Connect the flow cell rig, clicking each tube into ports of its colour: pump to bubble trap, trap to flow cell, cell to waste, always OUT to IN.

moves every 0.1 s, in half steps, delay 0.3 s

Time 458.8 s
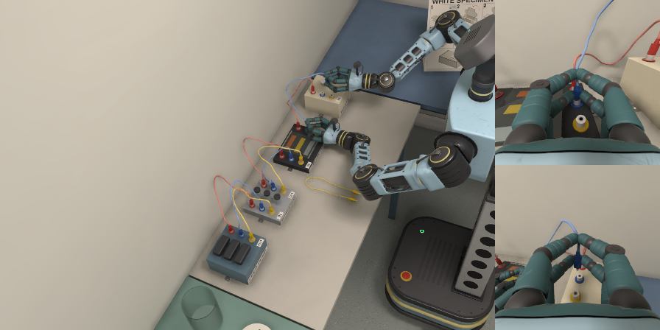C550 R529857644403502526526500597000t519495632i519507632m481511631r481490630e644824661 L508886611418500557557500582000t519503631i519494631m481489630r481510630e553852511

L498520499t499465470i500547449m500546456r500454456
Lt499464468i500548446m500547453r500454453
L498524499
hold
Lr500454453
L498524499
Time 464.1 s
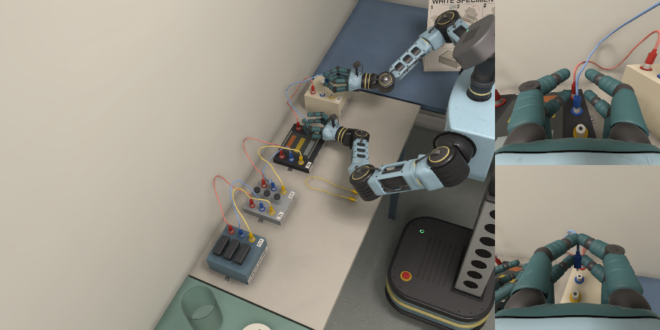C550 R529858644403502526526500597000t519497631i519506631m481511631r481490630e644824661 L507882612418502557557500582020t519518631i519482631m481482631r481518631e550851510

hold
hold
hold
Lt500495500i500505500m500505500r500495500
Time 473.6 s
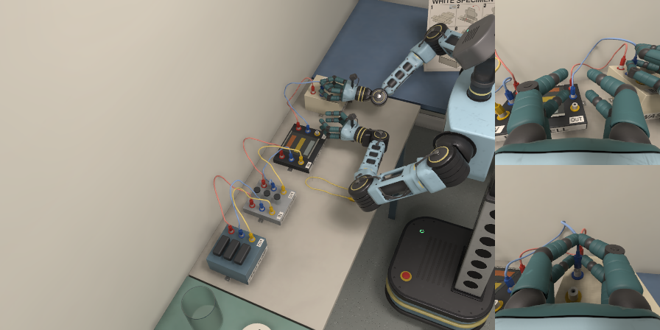C550 R525869646406491533533500594000t519497631i519506631m481511630r481490630e635834656 L524874603419501558558500581026t518521631i519479631m481479631r481521631e549852501

R506508494496500488500
R506512494
R506518494
R506526494
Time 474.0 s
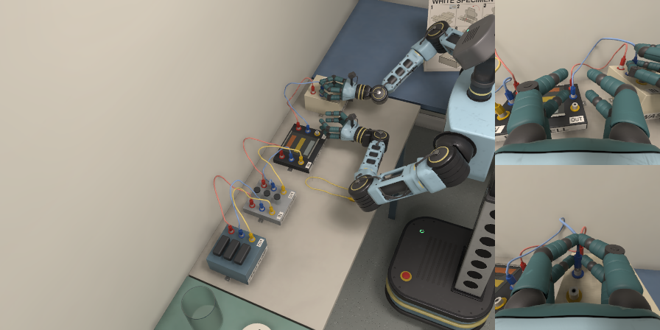C550 R525869646406498533533501594000t519497631i519506631m481511631r481490630e636832657 L524874603419501558558500581026t518521631i519479631m481479631r481521631e549852501

R506530494
R505534496
R507534497
hold
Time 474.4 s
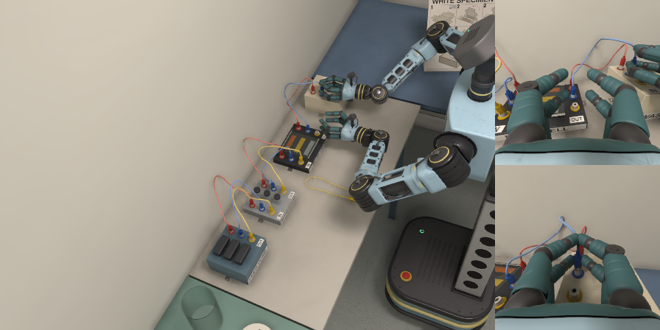C550 R524869646406499533533500594000t519497631i519506631m481511631r481490630e636832657 L524874603419501558558500581026t518521631i519479631m481479631r481521631e549852501

Rm500456454r500543455
R504510498m500459456r500535464
Rt500535468m500458454r500535463
hold
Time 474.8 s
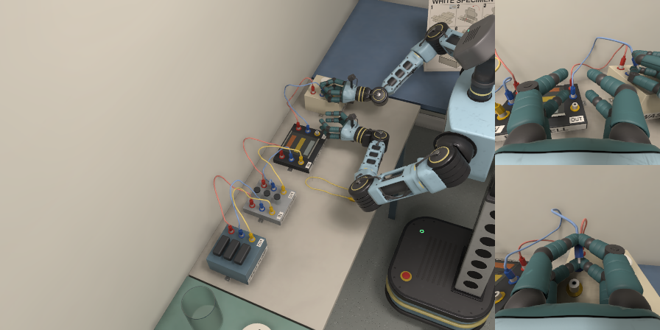C550 R525872646406500533533500594000t519497631i519506631m481504628r481502624e636833657 L524874603419501558558500581026t518521631i519479631m481479631r481521631e549852501

hold
R503514499t499534469
R503516499
R503518499
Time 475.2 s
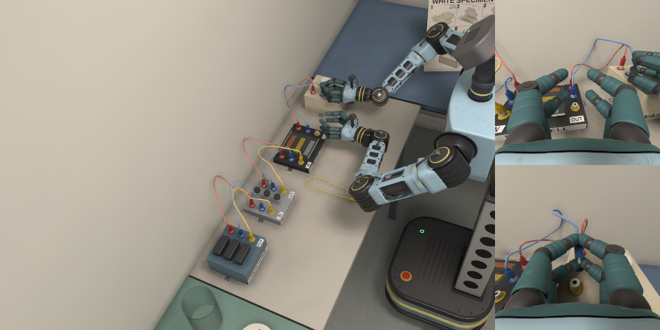C550 R525872645406500533533500594000t519497630i519506631m481505629r481502625e636833657 L524874603419501558558500581026t518521631i519479631m481479631r481521631e549852501

hold
Rt500536469
R503518499
hold
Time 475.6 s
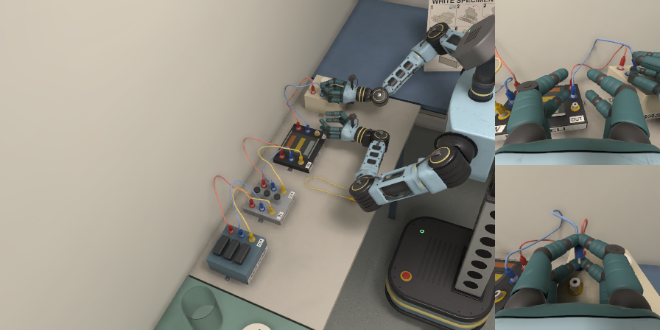C550 R525872645406500533533500594000t518497630i519506631m481505629r481502625e636833657 L524874603419501558558500581026t518521631i519479631m481479631r481521631e549852501

Rt500534470
hold
R502516501
R502508501m500457452
R502498501m500457453
R499486502500500500500
R499476502501500506500
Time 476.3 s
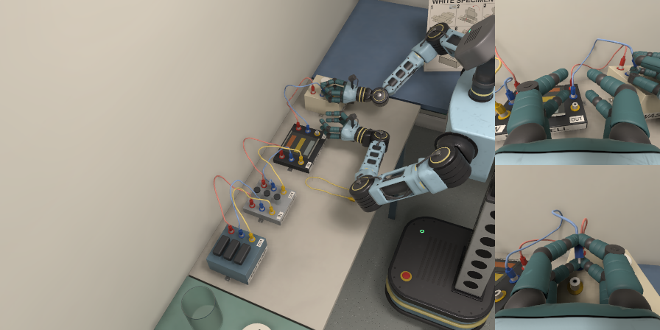C550 R525872645406500533533500594000t518497630i519506631m481505629r481502625e636833657 L524874603419501558558500581026t518521631i519479631m481479631r481521631e549852501

R496468502506500513500m500457452
R497468501507500519500t500533472i500453449m500458455r500534466
R498478499t500529477i500456459m500461464r500529474
R498488499t500527480i500459464m500464469r500526478
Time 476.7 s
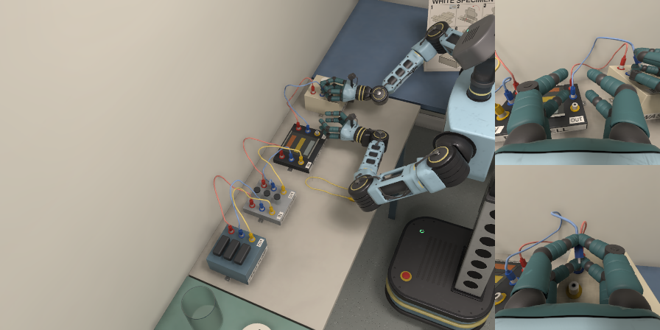C550 R525870646406499533533500594000t518497630i519506631m481506630r481502625e637833657 L524874604419502558558500581026t518521631i519479631m481479631r481521631e549852501

Rt500528480i500458463m500462468r500527478
R501498498501500503500t500529479i500458462m500461466r500528477
R501498498t500529478i500457460m500460464r500528476
Rt500530477i500456459m500459462r500529475
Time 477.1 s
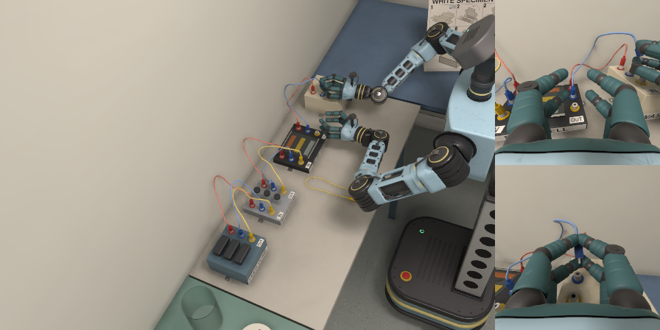C550 R524867646406492533533500594000t519497630i519506631m481508631r481502624e636833657 L524874603419501558558500581026t518521631i519479631m481479631r481521631e549852501

R499498497500500500500i500456458m500458461r500529474
Rt500531475i500455456m500457459r500530472 L501488498503500499500
Ri500455455m500457458r500531471 L500470500511502498500
Rt500532474i500454453m500456457r500532470 L497460505528506494500
Rt500533473i500454452m500456455r500532469 L492462512547512490500
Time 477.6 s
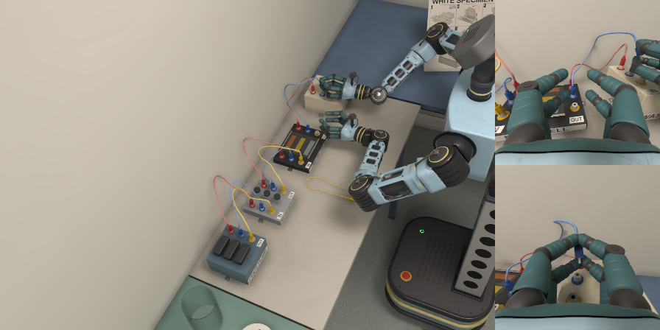C550 R524867646406491533533500594000t519497630i519506631m481508631r481502624e636833657 L524874603419501558558500581026t518521631i519479631m481479631r481521631e549852501

Ri500453450m500455454r500533467 L489472517560520488500
Rt500533472i500453449m500455453 L487480520564526486500
Rt500534471i500453448m500455452r500534466 L486486522560532484500
Rt499534470i500452446m500454450r500534464 L486490522555536481500
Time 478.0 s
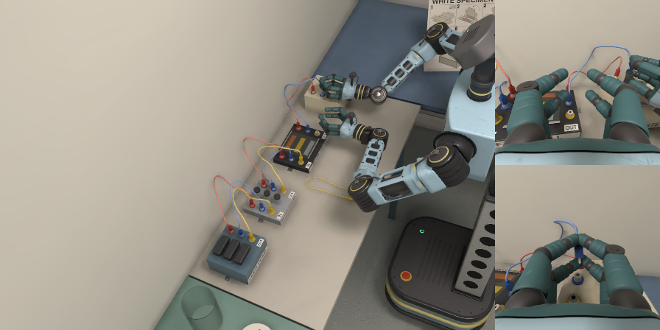C550 R524867646406491533533500594000t519497630i519506631m481508631r481502624e636833657 L523870604420498560559491580026t518521631i519479631m481479631r481521631e548851500

L485492524548540476500
L484492525542544472500
L482490524535546463500
Rt500536469 L481488526531546456500e478470498
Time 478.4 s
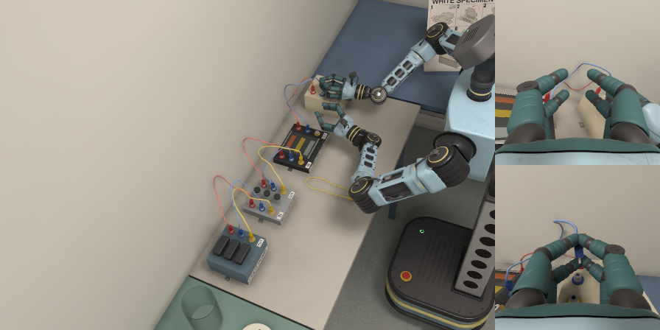C550 R524867646406491533533500594000t519497630i519506631m481508631r481502624e636833657 L521866608428482567568460561026t518521631i519479631m481479631r481521631e549852499

L480488528526546448500
L479486529522544440500
L479486529516540434500
L482484529512536429500
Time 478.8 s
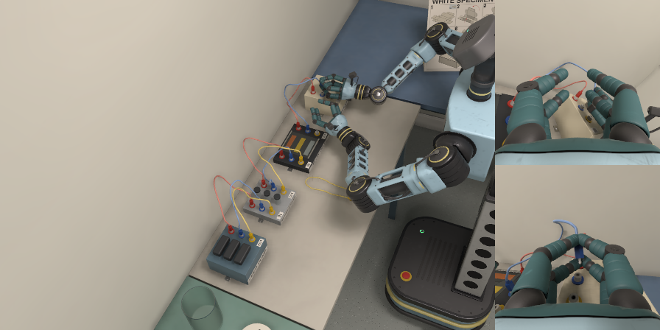C550 R524867646406491533533500594000t518497630i519506631m481508631r481502624e636833657 L518864614445475580569433527026t518521631i519479631m481479631r481521631e547850499

L482484531511532427500
L483482534510530425500
L485482538510526428500
L485480542509520437500
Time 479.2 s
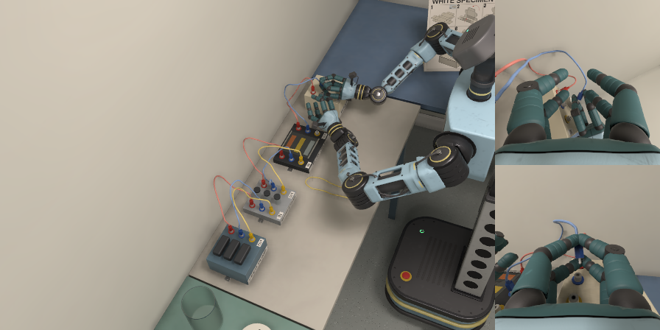C550 R524867646406491533533500594000t518497630i519506631m481508631r481502624e636833657 L515862620458484589543410504026t518521631i519479631m481479631r481521631e543844499

L489484540508512453500
L491490532
L494494520
hold
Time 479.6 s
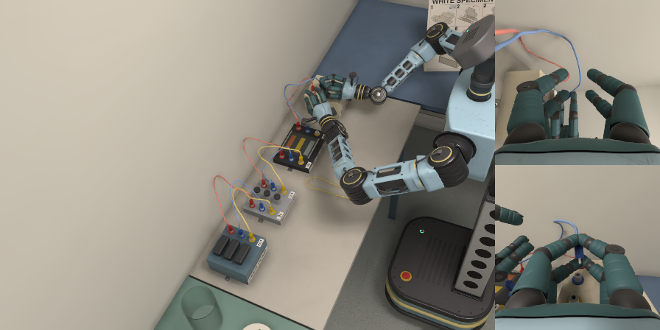C550 R524867646406491533533500594000t518497630i519506631m481508631r481502624e636833657 L512860627468493594503400494026t518521631i519479631m481479631r481521631e542841502

L499496502
L501498498500500500500
hold
hold
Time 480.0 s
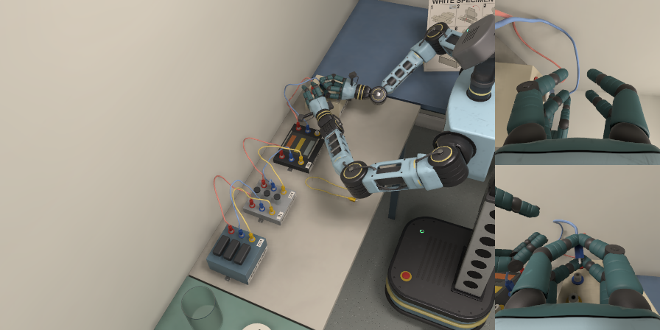C550 R524867646406491533533501594000t518497630i519506631m481508631r481502624e636833657 L511859631470495595491401492026t518521631i519479631m481479631r481521631e543841506

L498496506i500502500m500501500r500499500
L496496517500502500500t500496499i500507498m500506498r500493498
L493494526t500499500i500501500m500501500r500499500
L490496531500504500500t500496499i500506498m500506498r500494498
L491496532t500500501i500498501m500499501r500502501
